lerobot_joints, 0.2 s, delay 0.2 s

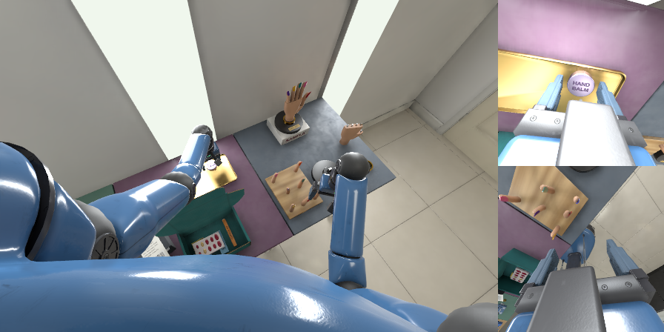R joints -6 1 114 0 -115 6, 425 -178 211, 0 0 -100, 0 -100 0, 94. L joints 11 27 43 0 -70 30, 557 304 27, 0 0 -100, 65 -76 0, 66. Torso joints 834. Base. Camera 94 15 942, 47 11 -88, 23 -97 0
{"right_j1.pos": -6.2, "right_j2.pos": 0.9, "right_j3.pos": 113.7, "right_j4.pos": 0.0, "right_j5.pos": -114.5, "right_j6.pos": 6.2, "right_grip.pos": 100, "left_j1.pos": 10.5, "left_j2.pos": 27.4, "left_j3.pos": 42.7, "left_j4.pos": 0.2, "left_j5.pos": -70.3, "left_j6.pos": 30.0, "left_grip.pos": 71, "t1.pos": 833.8, "forward.pos": 0.0, "left.pos": 0.0, "turn_left.pos": 0.0}

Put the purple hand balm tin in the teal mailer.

{"right_j1.pos": -6.3, "right_j2.pos": 0.9, "right_j3.pos": 113.7, "right_j4.pos": 0.0, "right_j5.pos": -114.6, "right_j6.pos": 6.3, "right_grip.pos": 100, "left_j1.pos": 10.3, "left_j2.pos": 29.1, "left_j3.pos": 37.8, "left_j4.pos": -0.4, "left_j5.pos": -67.0, "left_j6.pos": 30.5, "left_grip.pos": 53, "t1.pos": 833.8, "forward.pos": 0.0, "left.pos": 0.0, "turn_left.pos": 0.0}
